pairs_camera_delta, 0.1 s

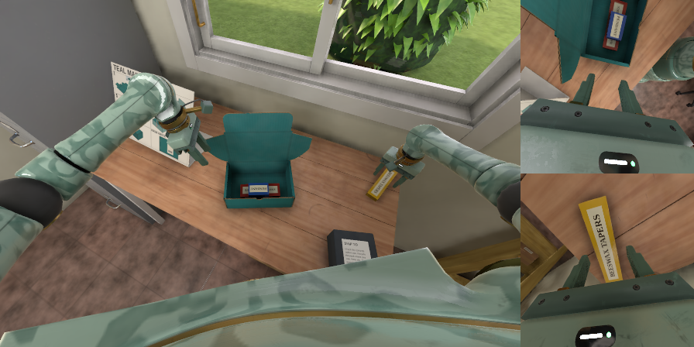R 474 17 740, 0 56 83, -70 -59 40, 66. L -164 -56 582, 31 55 78, 2 81 -58, 44. Base. Head -10 56. Camera 672, 0 -55 -83

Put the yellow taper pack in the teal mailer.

R: position x=-2 y=+13 z=+18 rotation rx=-0.1 ry=+0.2 rz=+0.2 grip=-12 | L: position x=+0 y=+0 z=+0 rotation rx=-0.1 ry=+0.0 rz=-0.1 | base forward=+0 left=+0 turn_left=+0.0
